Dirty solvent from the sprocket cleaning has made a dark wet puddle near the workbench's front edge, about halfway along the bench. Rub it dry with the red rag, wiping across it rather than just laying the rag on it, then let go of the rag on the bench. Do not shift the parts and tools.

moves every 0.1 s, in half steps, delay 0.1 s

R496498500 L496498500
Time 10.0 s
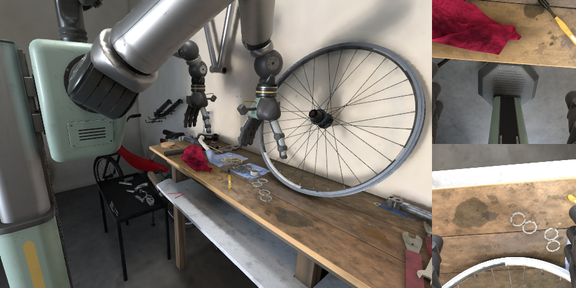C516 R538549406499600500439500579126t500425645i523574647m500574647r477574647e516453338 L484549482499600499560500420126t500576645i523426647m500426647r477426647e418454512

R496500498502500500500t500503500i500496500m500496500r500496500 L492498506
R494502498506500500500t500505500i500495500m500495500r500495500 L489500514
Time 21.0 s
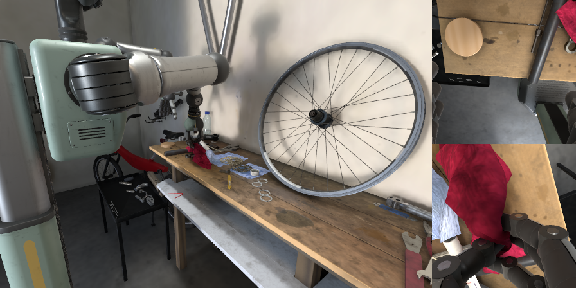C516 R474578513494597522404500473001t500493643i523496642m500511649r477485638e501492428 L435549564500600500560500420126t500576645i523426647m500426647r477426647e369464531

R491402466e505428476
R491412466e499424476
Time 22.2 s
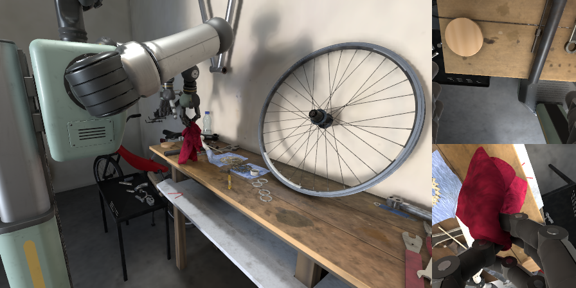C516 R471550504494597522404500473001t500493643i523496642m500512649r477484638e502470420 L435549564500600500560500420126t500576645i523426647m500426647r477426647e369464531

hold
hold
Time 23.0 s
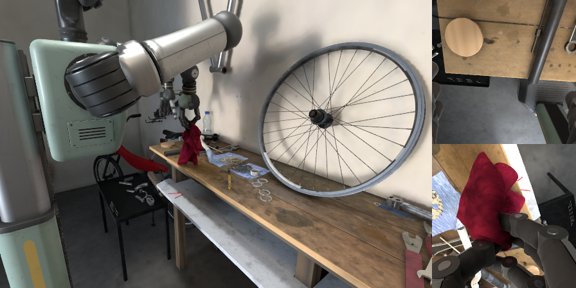C516 R472550491494598519404500471001t500493643i523496642m500512649r477484638e508468413 L435549564500600500560500420126t500576645i523426647m500426647r477426647e369464531

R509500374492496496500e543488430
R509500376492496496500e537488431
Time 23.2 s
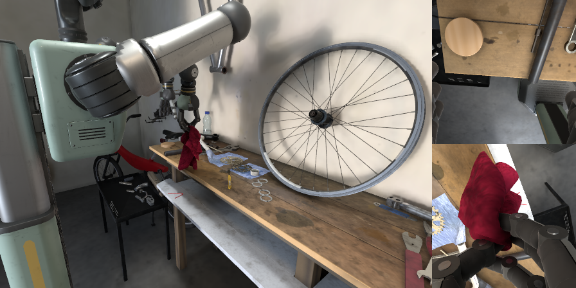C516 R473551477495599517405500469001t500493643i523496643m500512649r477484638e513465404 L435549564500600500560500420126t500576645i523426647m500426647r477426647e369464531

R513504377490494496500e527472423
R520508381490494496500e523476423
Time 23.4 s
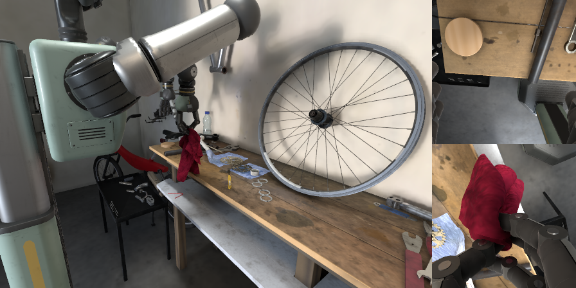C516 R474551464496599514405501467001t500493643i523496643m500512649r477484638e517464396 L435549564500600500560500420126t500576645i523426647m500426647r477426647e369464531

R532516381490494496500e529494421
R542526388490494496500e531510423
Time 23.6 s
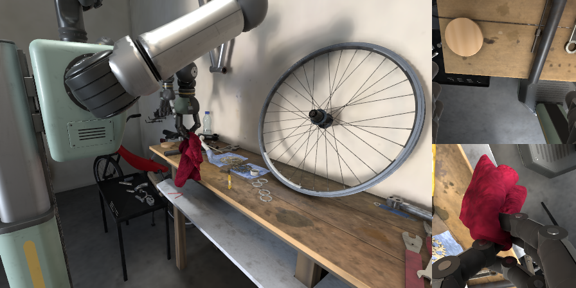C516 R476552450497599510406501465001t500493643i523496643m500512649r477484638e519461387 L435549564500600500560500420126t500576645i523426647m500426647r477426647e369464531

R556536394488492494500e529518427
R564542396488492492500e527524427
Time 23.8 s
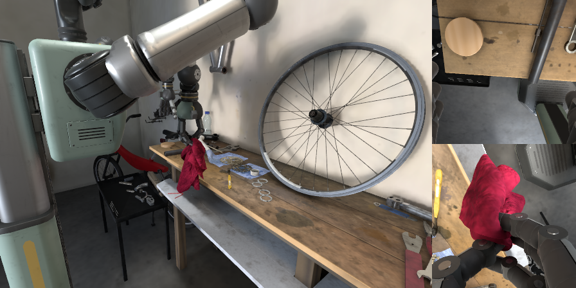C516 R481556439498600507407501463001t500494643i523496643m500512649r477484638e523461378 L435549564500600500560500420126t500576645i523426647m500426647r477426647e369464531

R566544399488492492500e517510425
R568544399488492492500e509506424
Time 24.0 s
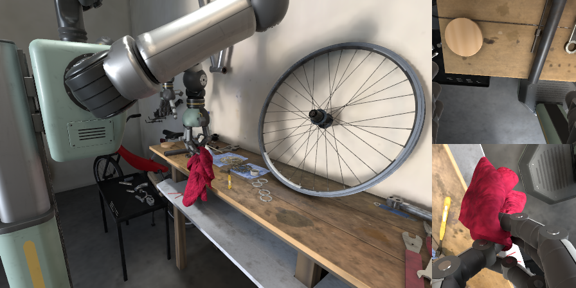C516 R488561427501600502408501460001t500494643i523496643m500512649r477484638e526464369 L435549564500600500560500420126t500576645i523426647m500426647r477426647e369464531

R568544399488492492500e513518421
R568546399490492492500e513532419
